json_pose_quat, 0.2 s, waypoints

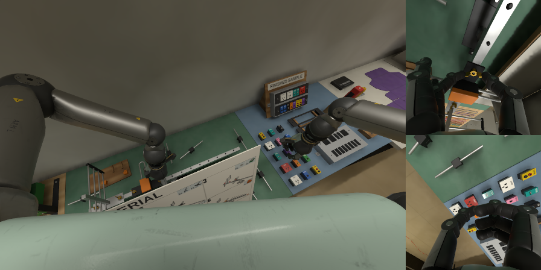R 390 -438 183, 0 1 -100, 100 -7 0, 0, tips 0 0 145, 23 11 108, 0 11 108, -23 11 108. L 324 185 139, -13 17 -98, -78 -63 -1, 28, tips 0 24 145, 23 -83 144, 0 -22 146, -23 -78 145. Base. Camera 123 -7 846, 52 -3 -85, -7 -100 0
{"right": {"position": [0.390, -0.438, 0.183], "rotation": [0.004, -0.731, -0.682, -0.002], "gripper": 0.000, "thumb": [0.000, 0.000, 0.145], "index": [0.023, 0.011, 0.108], "middle": [0.000, 0.011, 0.108], "ring": [-0.023, 0.011, 0.108]}, "left": {"position": [0.324, 0.185, 0.139], "rotation": [0.050, -0.897, 0.430, 0.095], "gripper": 0.028, "thumb": [0.000, 0.024, 0.145], "index": [0.023, -0.083, 0.144], "middle": [0.000, -0.022, 0.146], "ring": [-0.023, -0.078, 0.145]}, "base": [0.000, 0.000, 0.000]}

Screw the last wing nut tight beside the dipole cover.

{"right": {"position": [0.390, -0.437, 0.183], "index": [0.023, 0.011, 0.109], "middle": [0.000, 0.011, 0.109]}, "left": {"position": [0.324, 0.185, 0.138], "rotation": [0.055, -0.873, 0.476, 0.093], "gripper": 0.029, "index": [0.023, -0.082, 0.144]}}
